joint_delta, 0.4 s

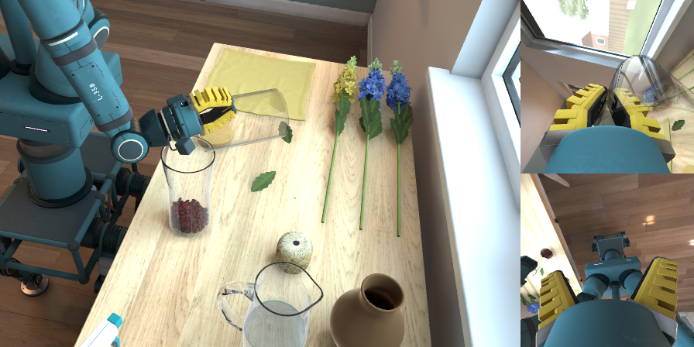R joints -36 16 3 83 -16 93 41, 429 -8 537, 0 0 -100, 0 -100 0, 87. L joints -12 40 -61 132 -94 85 80, 245 560 332, -48 84 25, -12 22 -97, 2. Torso joints 93. Camera 967 694 889, -70 -5 -71, -16 98 9

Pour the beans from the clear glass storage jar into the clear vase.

R500499500501500500500500 L497378491498471398422498
